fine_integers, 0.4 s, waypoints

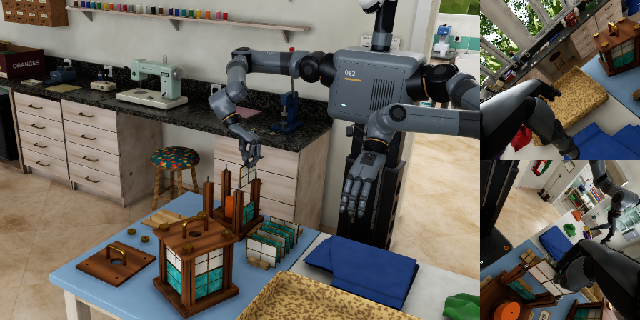R 413 -283 249, 16 7 -98, -11 99 6, 0, tips 17 42 123, 24 56 125, 6 54 125, -14 43 56. L 539 123 282, 0 0 -100, -100 0 0, 96, tips 17 13 122, 29 -106 123, 6 -107 125, -18 -107 121. Base. Camera 1637 427 824, -79 -48 -37, -53 85 3
41293,-28320,24909,-1525,29717,956,0,1676,4155,12319,2425,5552,12463,560,5418,12462,-1356,4292,5649,53942,12257,28172,22179,-22182,-13,9600,1686,1264,12196,2906,-10597,12349,560,-10688,12460,-1799,-10703,12099,0,0,0

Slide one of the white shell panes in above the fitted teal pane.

41301,-28265,24366,-1526,29715,955,0,2413,7765,10211,2225,3447,11457,560,3439,11273,-1348,4305,5653,53949,12257,28169,22179,-22181,-13,9600,1683,1260,12197,2905,-10594,12350,560,-10686,12460,-1800,-10705,12098,0,-1,0
